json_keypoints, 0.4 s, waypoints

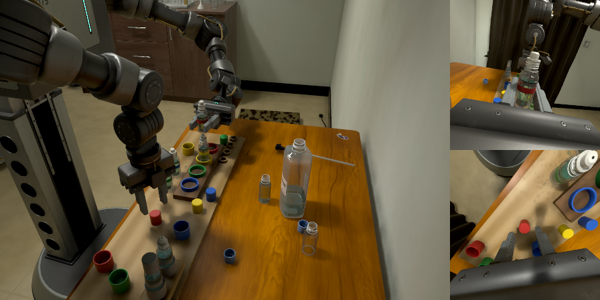R 454 -235 69, 0 1 -100, 50 86 0, 41. L 489 -19 161, -8 -100 5, -100 8 0, 29. Base. Camera 794 -728 590, -26 79 -55, 95 31 -2
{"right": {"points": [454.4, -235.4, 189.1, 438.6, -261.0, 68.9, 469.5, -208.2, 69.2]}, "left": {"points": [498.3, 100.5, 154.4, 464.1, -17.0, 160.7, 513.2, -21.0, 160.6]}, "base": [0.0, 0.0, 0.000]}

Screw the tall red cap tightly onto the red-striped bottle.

{"right": {"points": [453.6, -235.1, 152.3, 437.6, -261.7, 32.4, 468.5, -208.9, 32.2]}, "left": {"points": [498.1, 100.7, 154.1, 468.9, -17.2, 160.5, 508.0, -20.4, 160.4]}}
